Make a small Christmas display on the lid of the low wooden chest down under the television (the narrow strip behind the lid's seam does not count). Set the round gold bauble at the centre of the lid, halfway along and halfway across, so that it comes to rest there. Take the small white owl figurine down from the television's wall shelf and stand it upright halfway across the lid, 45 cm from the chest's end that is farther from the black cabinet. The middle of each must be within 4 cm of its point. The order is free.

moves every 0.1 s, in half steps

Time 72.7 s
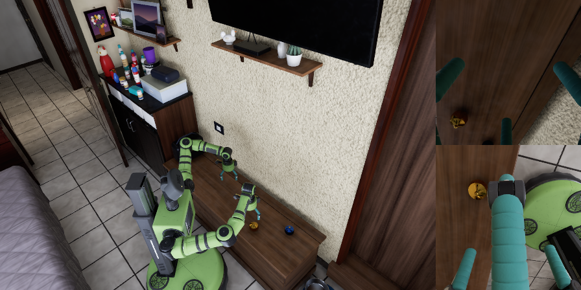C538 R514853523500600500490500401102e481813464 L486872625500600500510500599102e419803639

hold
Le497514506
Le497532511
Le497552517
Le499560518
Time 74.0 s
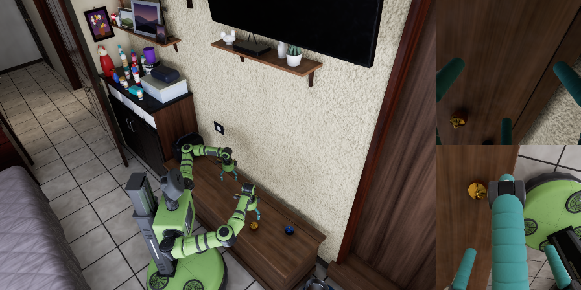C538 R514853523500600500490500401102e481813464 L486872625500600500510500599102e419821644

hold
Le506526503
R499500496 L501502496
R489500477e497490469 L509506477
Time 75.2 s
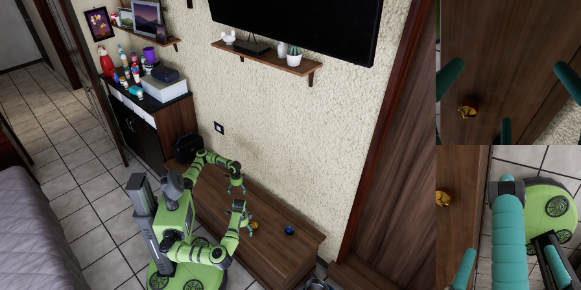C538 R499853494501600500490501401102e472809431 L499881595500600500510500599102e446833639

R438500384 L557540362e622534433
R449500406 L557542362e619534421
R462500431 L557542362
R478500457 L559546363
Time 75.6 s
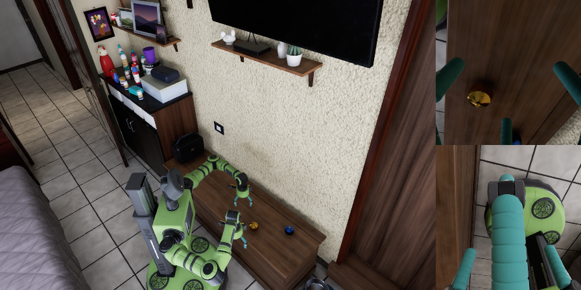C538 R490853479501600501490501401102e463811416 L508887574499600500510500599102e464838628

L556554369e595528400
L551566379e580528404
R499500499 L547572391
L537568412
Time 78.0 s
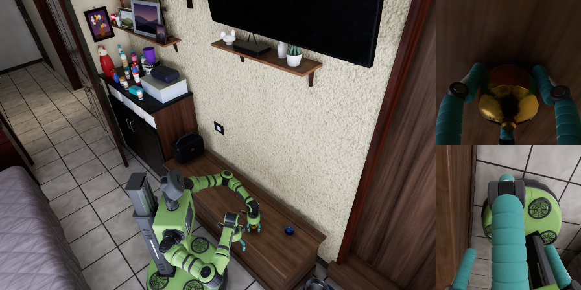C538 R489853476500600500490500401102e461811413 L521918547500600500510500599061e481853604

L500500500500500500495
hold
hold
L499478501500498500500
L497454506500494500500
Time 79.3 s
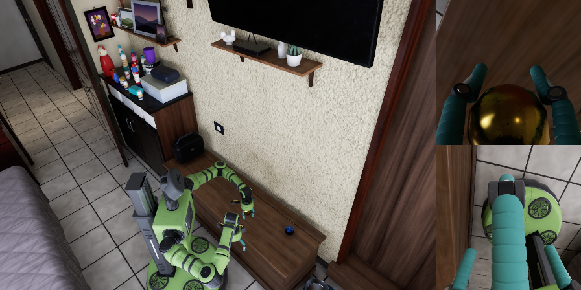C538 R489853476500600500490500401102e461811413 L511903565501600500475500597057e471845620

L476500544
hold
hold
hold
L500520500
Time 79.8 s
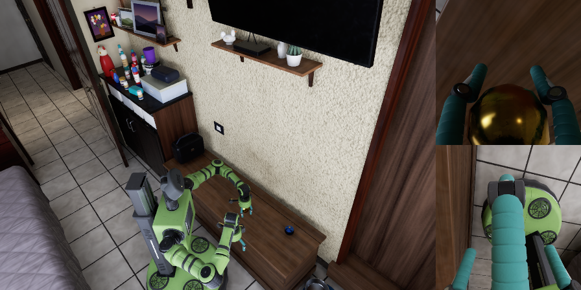C538 R489853476500600500490500401102e461811413 L509903568500600499469501595057e467844625

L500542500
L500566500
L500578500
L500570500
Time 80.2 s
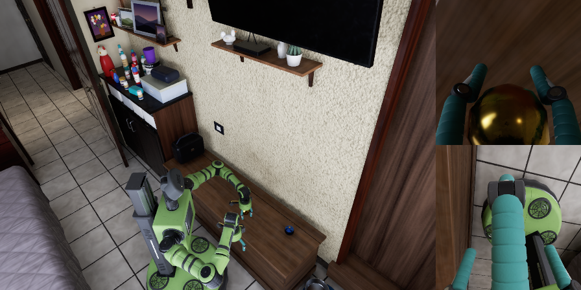C538 R489853476500600500490500401102e461811413 L509911568500600500469500595057e467847624

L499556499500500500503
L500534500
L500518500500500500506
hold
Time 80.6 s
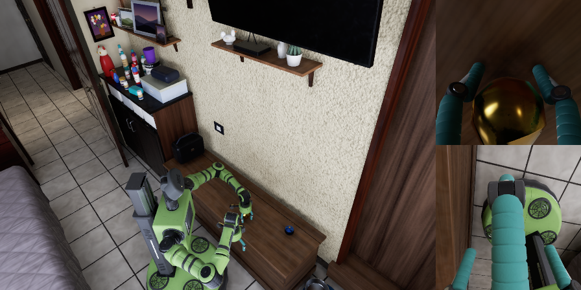C538 R489853476500600500490500401102e461811413 L509918568500600500469500595063e466850623

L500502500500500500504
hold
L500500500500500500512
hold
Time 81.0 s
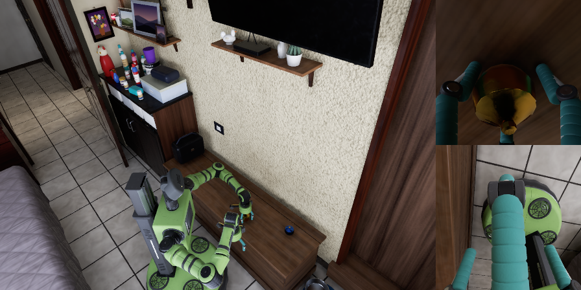C538 R489853476500600500490500401102e461811413 L509918568500600500469500595077e466850623

hold
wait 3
L494498494
L490498490501500499479
L489498489
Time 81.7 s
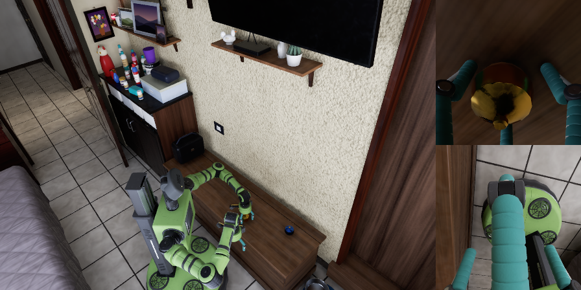C538 R489853476500600500490500401102e461811413 L509918568500600500469500595079e466850623

hold
L497502497
hold
hold
L500502500500500500496
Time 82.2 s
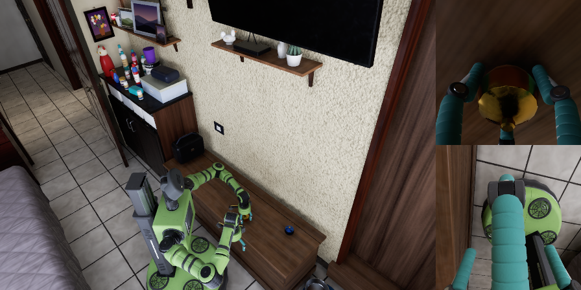C538 R489853476500600500490500401102e461811413 L508918567501600500469500595061e467851623

L500498500
L500480500500498500500
L499456504500496500500
L493430518500492500500
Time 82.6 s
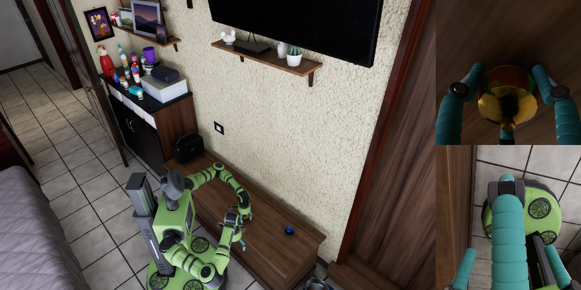C538 R489853476500600500490500401102e461811413 L508916567501600500468500595061e467850623

L483416537500486500500
L473428555501474501500
L464448572500462503500
L454472590500452503500
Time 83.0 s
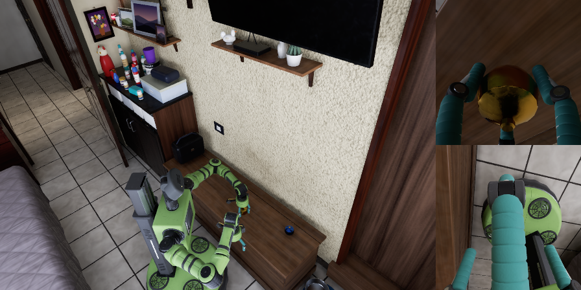C538 R489853476500600500490500401102e461811413 L505905572501600500460500592061e462844629

L449488607500448500500
L443496616500446500500
L442500617500446500500
L440500621500446500500
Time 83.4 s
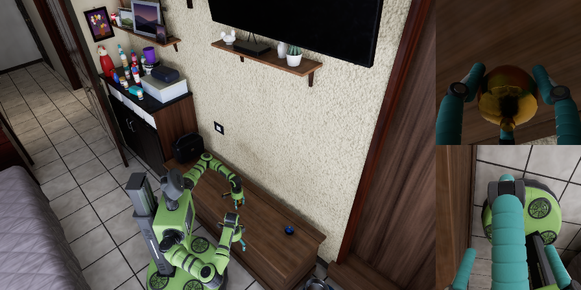C538 R489853476500600500490500401102e461811413 L496903590500600500434500575061e446838638

L439500623501446501500
L439500626501446501500
L440504619501448501500
L447520606500452500500
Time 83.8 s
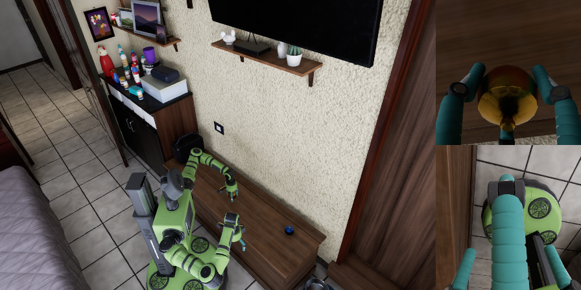C538 R489853476500600500490500401102e461811413 L488903607500600500418500557061e429829644

L457538588500460500500
L470562561500472500500
L483574540
L490572518
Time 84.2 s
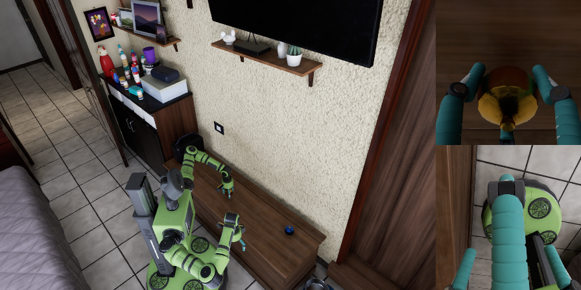C538 R489853476500600500490500401102e461811413 L482909620500600500408500538061e422826644

L494558508
L497536503
hold
hold
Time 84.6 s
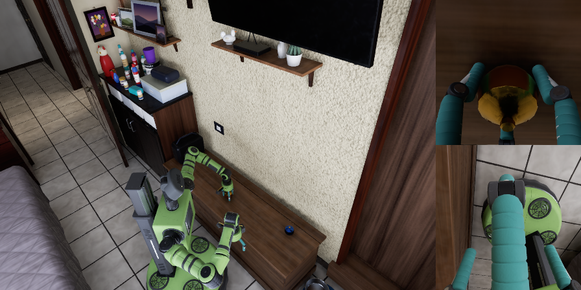C538 R489853476500600500490500401102e461811413 L481918622500600500407500537061e424827644

hold
hold
L500502500500500500524
hold
hold
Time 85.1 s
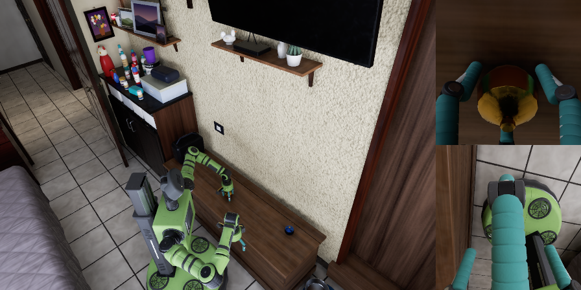C538 R489853476500600500490500401102e461811413 L481918622500600500407500537077e424827644

hold
hold
hold
L500488500
L500464500e483496503
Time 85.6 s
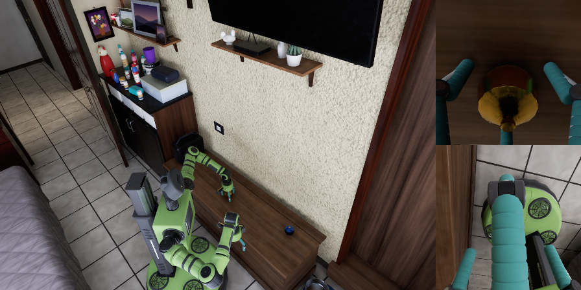C538 R489853476500600500490500401102e461811413 L481917622500600500407500537085e424827644

L501430499
L501398499
L506374497
L511358492
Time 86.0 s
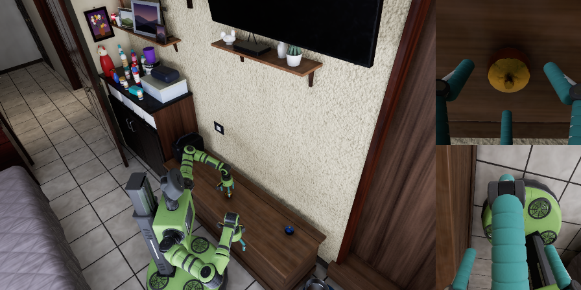C538 R489853476500600500490500401102e461811413 L481902621500600501407500537085e419825644

L518362487497496494500
L524380485496486484500
L533392482493478473500
L541390476493472465500
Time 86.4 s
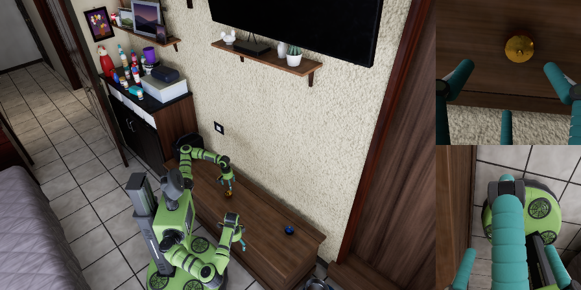C538 R489853476500600500490500401102e461811413 L484885619506600499406506532085e415822644

L550380471490470459500
L555370468492470458500e487506501
L557364466490468456497
L558360465490468456500
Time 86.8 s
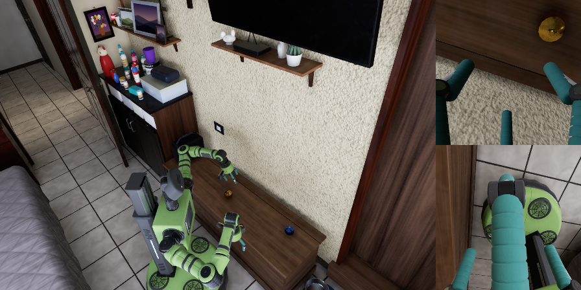C538 R489853476500600500490500401102e461811413 L493864614531595498406531514083e413822644

L558360465490468456500
L558360465492468458500
L560360466492468458500
L558358468492468458500
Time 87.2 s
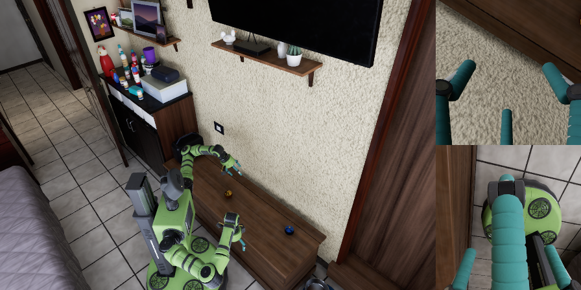C538 R489853476500600500490500401102e461811413 L502842609552586501414552497082e419824644

L558358468490468456500
L558358468490470456500
L557358466490470456497
L558358468490468456500e626488462
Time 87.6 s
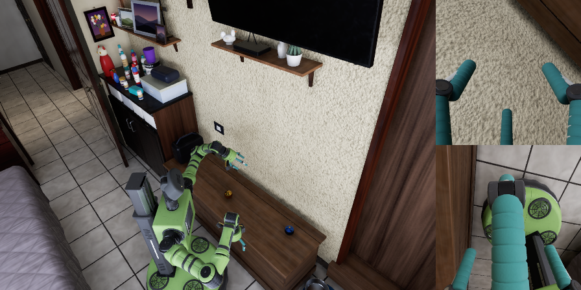C538 R489853476500600500490500401102e461811413 L511820604569572507430569481079e436825642

L557358466490468456500
L557356466490468456500
L557356466492468458500
L557356466493468456500
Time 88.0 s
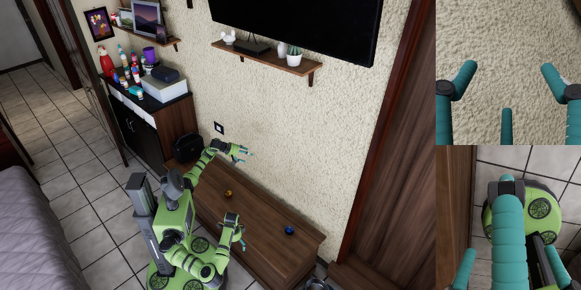C538 R489853476500600500490500401102e461811413 L519801600581557515449580468079e455821634

L555358468493468456500
L554358466493468456500
L552358468492468455497e560430424
L554356469492468455500e550428422
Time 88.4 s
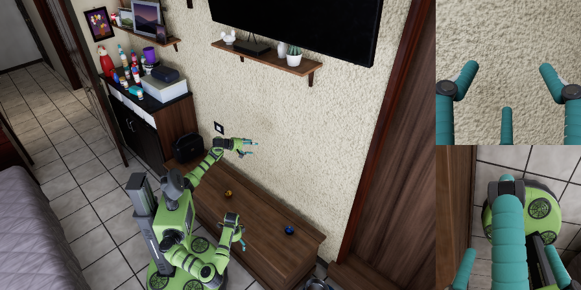C538 R489853476500600500490500401102e461811413 L528777594588537529477587456076e468811622

L554358469493468456500e541430422
L552362471493468456500e537430418
L548376472495472460500e527436422
L540394478496476467500
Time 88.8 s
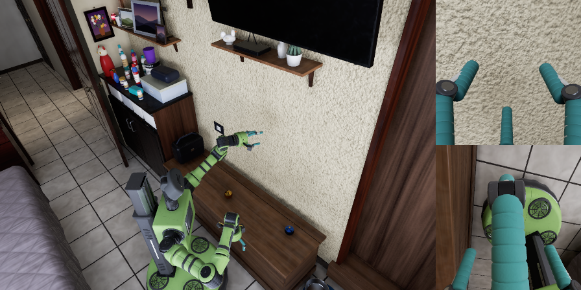C538 R489853476500600500490500401102e461811414 L536756589589519542504587451076e474800610

L528422483497484475500
L517454492499490484500
hold
hold
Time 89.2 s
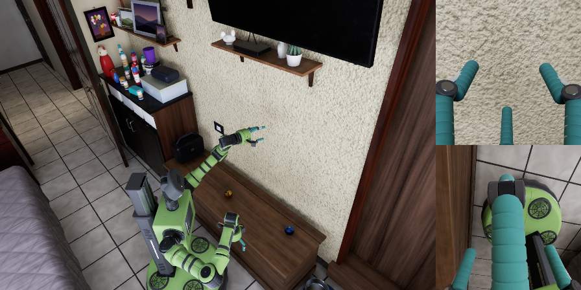C538 R489853476500600500490500401102e461811414 L538748588587513547514586450076e475795603

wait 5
L501500501
hold
hold
hold
hold
R500498500
R500494500e500494500 L500494500e500494500
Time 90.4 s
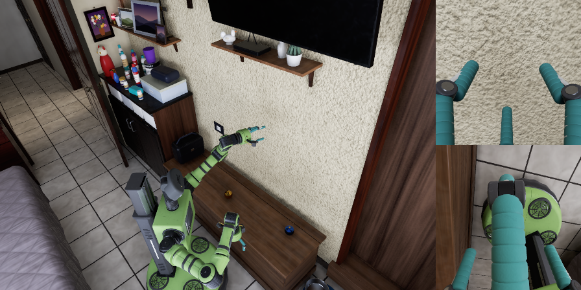C538 R489853476500600500490500401102e461811413 L539748588587512547515586451076e475795603

R500486500e500486500 L500488500e500486500
R500478500e500476500 L500478500e500476500
R500468500e500468500 L500468500e500468500
R500460500e500460500 L500460500e500460500
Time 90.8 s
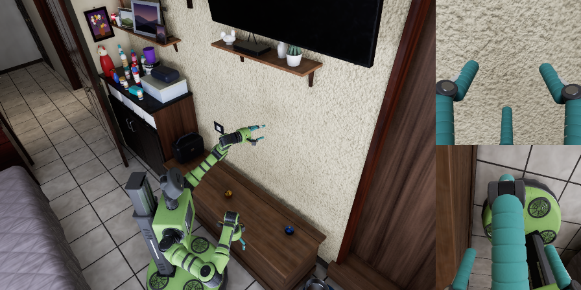C538 R489850476500600500490500401102e461808413 L539745588587512547515586451076e475793603

R500452500e500452500 L500452500e501452499
R500444500e500446500 L500442500e500444497
R500436500e500440500 L500434500e500438494
R500432500e500438503 L500432500e500436494
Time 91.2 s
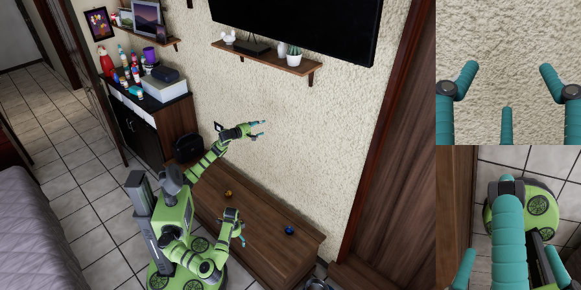C538 R489842476500600500490500401102e461801414 L539737588587512547515586451076e475785603

R500436500e500440500 L500436500e500438497
R500438500e500440500 L499440499e500440500
R500442500e500442500 L499442499e500442500
R500442500e500442500 L500444500e500442500
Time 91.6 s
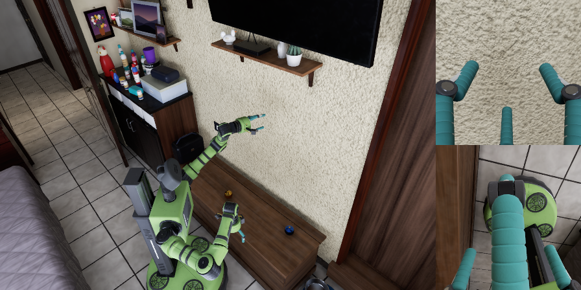C538 R489833476500600500490500401102e461791414 L539728588587512547515586451076e475775603

R500442500e500442500 L500442500e500442500
R500442500e500440500 L500440500e500440500
R500440500e500440500 L500438500e500438500
R500442500e500440500 L500442500e500440500
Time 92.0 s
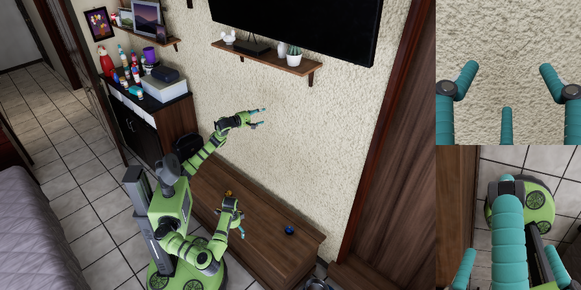C538 R489823476500600500490500401102e461782414 L539718588587512547515586451076e475766603

R500444500e500442500 L500444500e500442500
R500446500e500444500 L501446499e500444500
R500446500e500444500 L500446500e500444500
R500444500e500444500 L500446500e500444500
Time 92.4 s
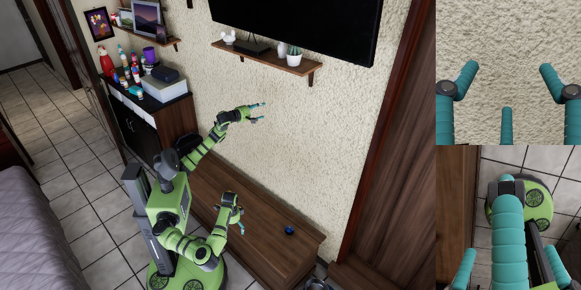C538 R489814476500600500490500401102e461773414 L539710588587512547515586451076e475757603

R500444500e500444500 L500444500e500444500
R500444500e500444500 L500444500e500444500
R500444500e500444500 L500444500e500444500
R500444500e500444500 L500444500e500444500
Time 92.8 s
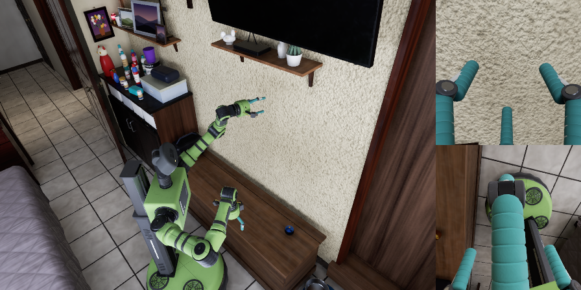C538 R489806476500600500490500401102e461765414 L539701588587512547515586451076e475749603

R500444500e500444500 L500444500e500444500
R500444500e500444500 L500444500e500444500
R500444500e500444500 L500444500e500444500
R500444500e500444500 L500444500e500444500
